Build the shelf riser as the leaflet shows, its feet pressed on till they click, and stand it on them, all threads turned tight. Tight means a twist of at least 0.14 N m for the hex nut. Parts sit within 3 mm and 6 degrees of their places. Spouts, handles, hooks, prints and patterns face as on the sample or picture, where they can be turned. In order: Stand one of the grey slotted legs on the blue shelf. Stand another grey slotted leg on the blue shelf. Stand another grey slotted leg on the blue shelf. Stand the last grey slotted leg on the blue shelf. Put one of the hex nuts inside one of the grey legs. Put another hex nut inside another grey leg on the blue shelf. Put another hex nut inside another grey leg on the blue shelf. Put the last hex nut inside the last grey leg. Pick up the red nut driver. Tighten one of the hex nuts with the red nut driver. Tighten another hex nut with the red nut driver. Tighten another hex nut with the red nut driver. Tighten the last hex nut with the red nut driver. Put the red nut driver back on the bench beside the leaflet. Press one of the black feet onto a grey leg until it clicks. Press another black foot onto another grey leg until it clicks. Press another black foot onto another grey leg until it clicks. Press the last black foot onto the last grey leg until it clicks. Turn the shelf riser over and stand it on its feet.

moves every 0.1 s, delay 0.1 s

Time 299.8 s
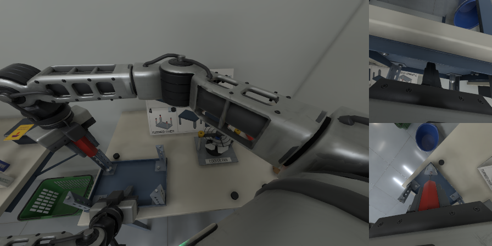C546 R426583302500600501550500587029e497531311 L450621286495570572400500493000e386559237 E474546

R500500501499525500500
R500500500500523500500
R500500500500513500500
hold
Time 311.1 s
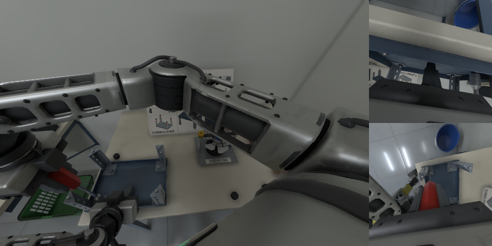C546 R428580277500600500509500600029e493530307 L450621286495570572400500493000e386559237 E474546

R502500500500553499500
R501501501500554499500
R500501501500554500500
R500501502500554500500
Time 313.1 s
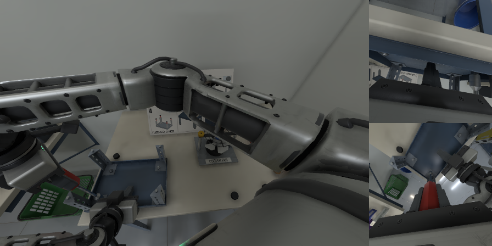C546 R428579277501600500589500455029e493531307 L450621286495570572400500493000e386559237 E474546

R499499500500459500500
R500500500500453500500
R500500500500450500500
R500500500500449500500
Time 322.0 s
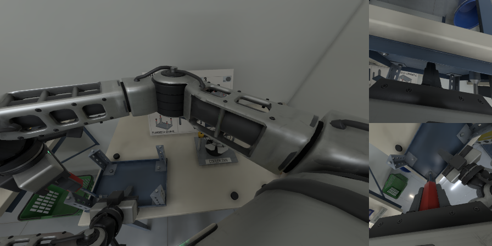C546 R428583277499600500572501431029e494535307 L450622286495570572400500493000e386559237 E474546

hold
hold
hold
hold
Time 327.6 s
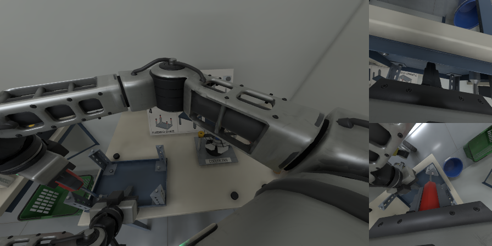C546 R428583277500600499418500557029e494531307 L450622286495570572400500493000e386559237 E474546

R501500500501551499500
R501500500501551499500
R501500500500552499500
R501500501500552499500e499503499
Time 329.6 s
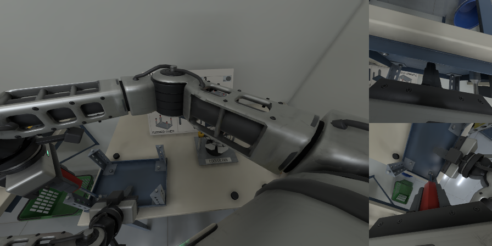C546 R428582277500600500568500427029e494534307 L450621286495570572400500493000e386559237 E474546

hold
R500500500500500499517
hold
hold
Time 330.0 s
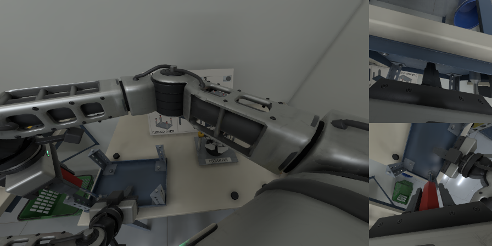C546 R428582277500600500568500427046e493534307 L450621286495570572400500493000e386559237 E474546

hold
R500500500500497500500
R500500500500484500500
R500501501500470500500
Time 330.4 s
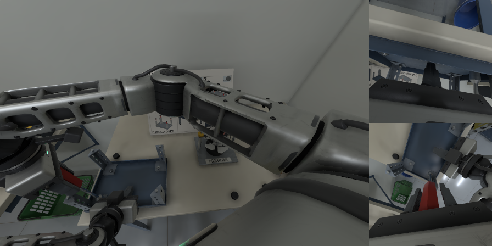C546 R428582277500600500580500439046e493534307 L450621286495570572400500493000e386559237 E474546

R500501501500459500500
R499500500500452500500
R499500500500449500500
R500500500500449500500
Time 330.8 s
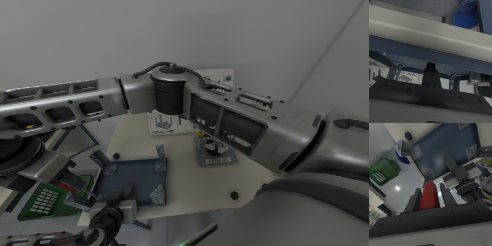C546 R428582277500600500600500498046e493533307 L450621286495570572400500493000e386559237 E474546

R500500501500449500500e500502500
R500500501500448500500
R500501500500448500500
R500501500500449500500
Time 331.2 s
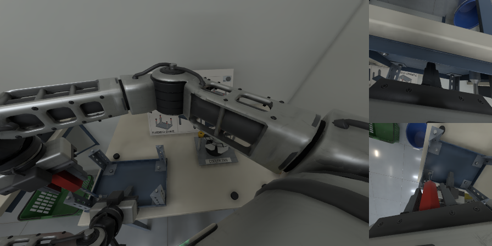C546 R428583277500600500572500570046e494533307 L450622286495570572400500493000e386559237 E474546

R500500500500449500500
R500500500500449500500
R499500500500448500500
R499500501500448500500
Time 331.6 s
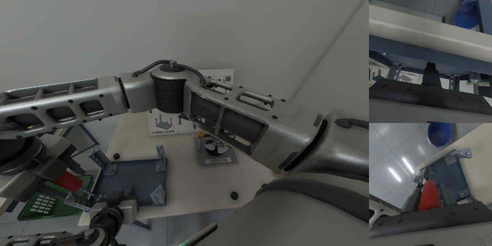C546 R428583277500600500501500600046e494532307 L450621286495570572400500493000e386559237 E474546

R500500501500449500500
R500500501500449500500
R500500500500449500500
R500500500500449500500
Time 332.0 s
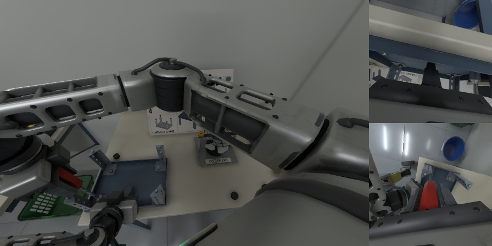C546 R428583277500600500424500565046e494531307 L450622286495570572400500493000e386559237 E474546

R500500500500448500500
R500501500500448500500
R499501500500449500500
R499500501500449500500e499503499
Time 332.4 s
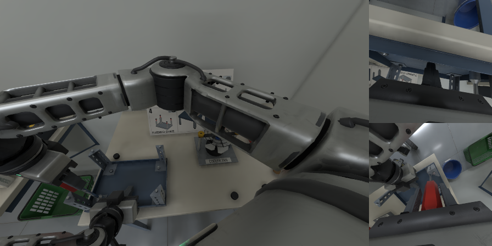C546 R428583277500600500400500492046e494531307 L450622286495570572400500493000e386559237 E474546

R500500500500448499500
R500500500500448500500
R500500500500449500500
R500500501500450500500
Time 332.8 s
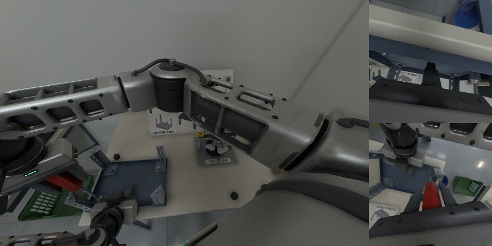C546 R428583277500600500436500423046e494531307 L450622286495570572400500493000e386559237 E474546

R500500500500457500500
R500500500500468500500
R499500500500482500500
hold
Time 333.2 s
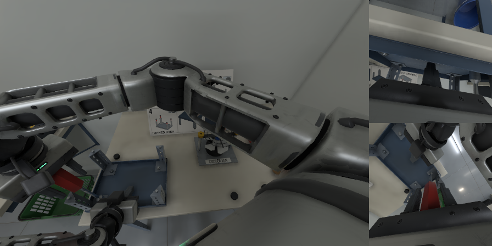C546 R428583277500600500471500404046e494531307 L450622286495570572400500493000e386559237 E474546

hold
hold
R500501501500500500460
R500501501500500500460
R500500500500500500462
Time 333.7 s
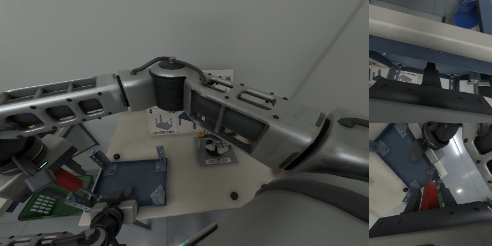C546 R428584277500600500471500404028e494531307 L450622286495570572400500493000e386559237 E474546

hold
R500500500500508500500
R500500500500523500500
R500500501500536500500
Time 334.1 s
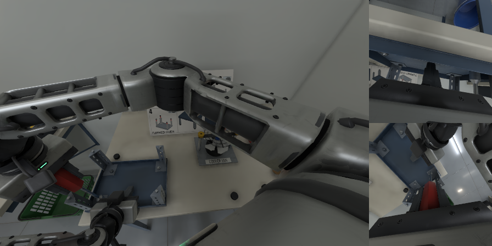C546 R428584277500600500456500410029e494531307 L450622286495570572400500493000e386559237 E474546

R500500501500545500500
R500500501500550500500
R500500501500552499500
R500500501500552499500e499504499
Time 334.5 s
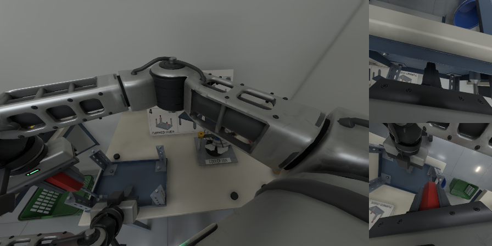C546 R428583277500600500411499454029e494531307 L450622286495570572400500493000e386559237 E474546

R500500500500551499500
R501500500501551499500
R501500500501551499500
R501500501500552499500
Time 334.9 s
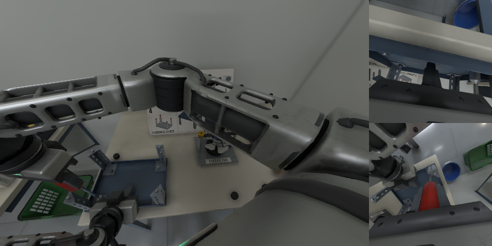C546 R428583277500600500405500530029e494531307 L450621286495570572400500493000e386559237 E474546

R501500501500552499500
R501500501500551499500
R501500501500551499500
R500500501500552499500e498504498
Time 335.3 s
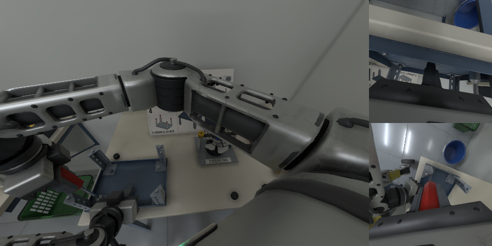C546 R428583277499600499463500593029e494531308 L450621286495570572400500493000e386559237 E474546

R500500500500552499500
R501500500500551499500
R501500500500551499500
R500500500500551499500
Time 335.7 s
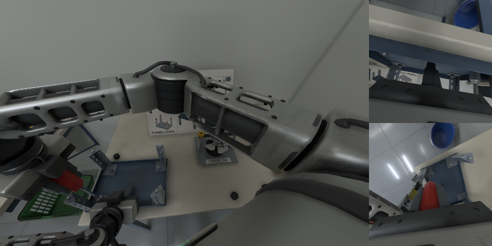C546 R428583277499600500531501595029e494533307 L450622286495570572400500493000e386559237 E474546

R500500500500551498500
R501500500500552499500
R501500500500552499500
R501500501499551499500
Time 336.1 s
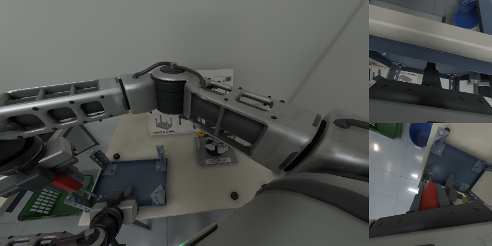C546 R428583277499600500593501536029e494533307 L450622286495570572400500493000e386559237 E474546

R500500500499551499500
R500500500500552499500e499506498
R500500500500552499500
R500500500499547499500
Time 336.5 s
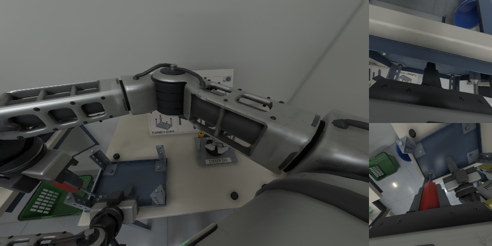C546 R428583277500600500591501460029e494535307 L451622286495570572400500493000e386559237 E474546

R500500500499538499500
R501500500500525500500
R501500500500511500500
hold
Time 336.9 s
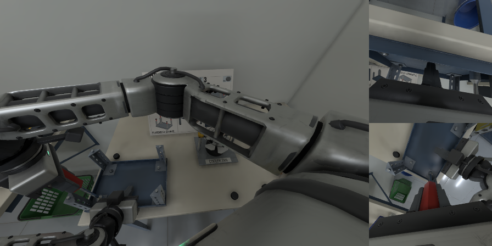C546 R428583277499600500569501427029e494536307 L450622286495570572400500493000e386559237 E474546

hold
R500500500500500499517
hold
hold
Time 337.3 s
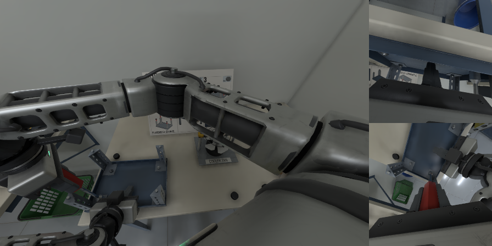C546 R428583277500600500568500427045e494536307 L450622286495570572400500493000e386559237 E474546

hold
R499500500500497500500
R500500500500485500500
R500500500500470500500
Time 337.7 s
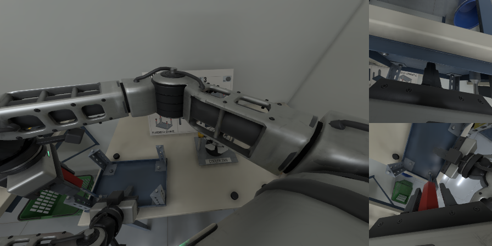C546 R428583277500600500572500431046e493535307 L450622286495570572400500493000e386559237 E474546

R500501501500459500500
R499501501500452500500
R499500501500449500500
R500500500500449500500
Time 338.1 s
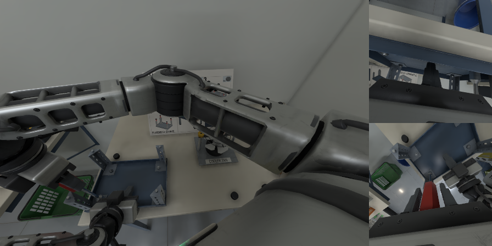C546 R428583277500600500600500498046e493534307 L450622286495570572400500493000e386559237 E474546

R500500500500449500500
R500500500500448500500
R500500500500448500500
R500500500500449500500
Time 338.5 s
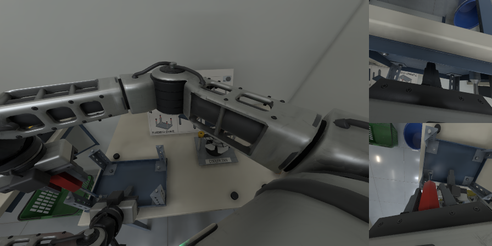C546 R428583277500600500578500562046e494533307 L450622286495570572400500493000e386559237 E474546

R499500501500449500500
R499500501500448500500
R500500500500448500500
R500500500500449500500
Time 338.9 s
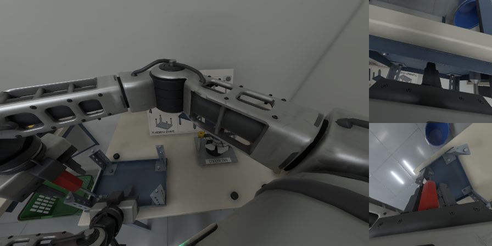C546 R428583277500600500501500600046e494531307 L450622286495570572400500493000e386559237 E474546

R500501501500449500500e500503500
R500501501500449500500
R500500500500449500500
R500500500500448500500
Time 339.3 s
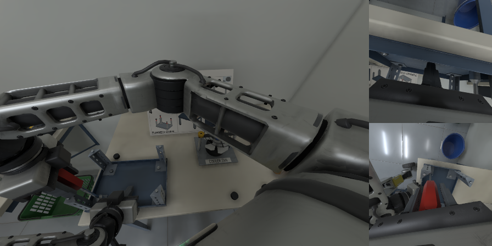C546 R428583277500600500438500578046e494532307 L450622286495570572400500493000e386559237 E474546

R500500500500448500500
R500500501500449500500
R499500500500449500500
R499500500500449500500
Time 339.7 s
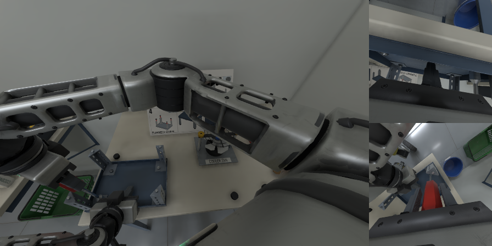C546 R428583278500600500401500511046e494531307 L450622286495570572400500493000e386559237 E474546

R500500500500448500500
R500500500500448500500
R500500500500449500500
R500500501500450499500
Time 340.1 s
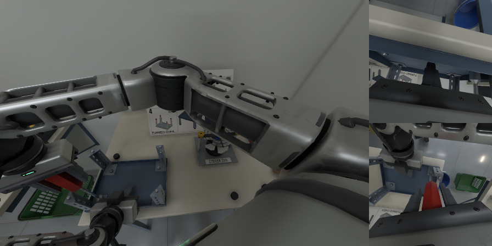C546 R428583277500600500422500437046e494530307 L450622286495570572400500493000e386559237 E474546

R500501501500457499500
R499501500500467500500
R499500500500482500500
hold
